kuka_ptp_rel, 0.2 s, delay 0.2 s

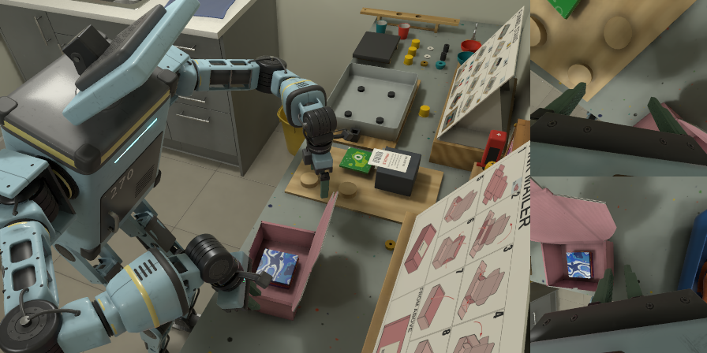R joints 113 47 -94 109 -95 67 -136, 522 -169 172, 24 26 -94, 33 -93 -17, 20. L joints 86 50 -66 100 -105 96 -100, 504 286 109, 0 -2 -100, 56 -83 1, 110. Torso joints 446. Base. Camera 836 -634 1085, -35 63 -70, 91 42 -7

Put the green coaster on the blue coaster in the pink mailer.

R: PTP_REL {A1 -0.01, A2 -0.01, A3 0.00, A4 -0.05, A5 0.02, A6 -0.01, A7 -0.05}
L: PTP_REL {A1 -0.36, A2 1.38, A3 1.51, A4 -8.19, A5 0.01, A6 -1.44, A7 4.54}
